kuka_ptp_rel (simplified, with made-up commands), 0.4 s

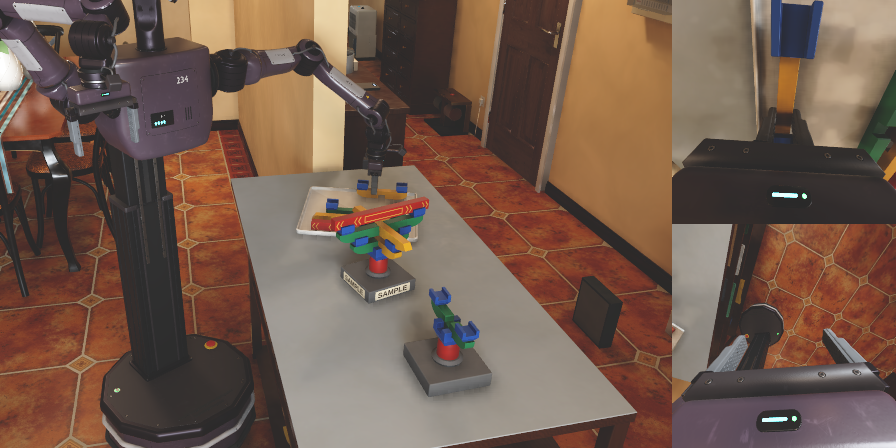R joints -6 146 26 103 -84 57 124, 409 -305 496, 0 1 -100, 0 -100 -1, 110. L joints 73 95 -115 67 -51 17 -72, 236 694 38, 0 0 -100, 64 -77 0, 21. Torso joints 812. Base. Camera 1642 -834 977, -64 61 -46, 68 73 2

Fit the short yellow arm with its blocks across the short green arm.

R: PTP_REL {A1 0.00, A2 -0.06, A3 -0.11, A4 -0.03, A5 0.01, A6 -0.04, A7 -0.11}
L: PTP_REL {A1 4.10, A2 -0.08, A3 9.56, A4 4.69, A5 -11.96, A6 -7.06, A7 2.04}
L: GRIP(0.5)
